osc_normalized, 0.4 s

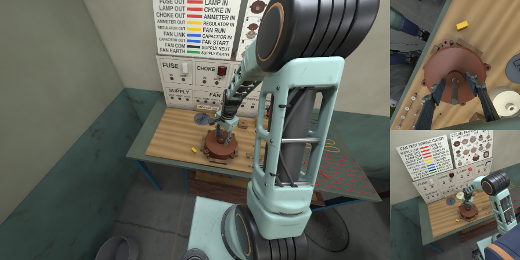R 442 82 117, 0 -1 -100, 69 72 -1, 62. Base. Camera -6 149 722, 61 12 -78, 19 -98 0

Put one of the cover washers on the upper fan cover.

[-0.003, -0.001, 0.145, 0.000, 0.001, 0.061, 0.10, 0.000, 0.000, 0.000]
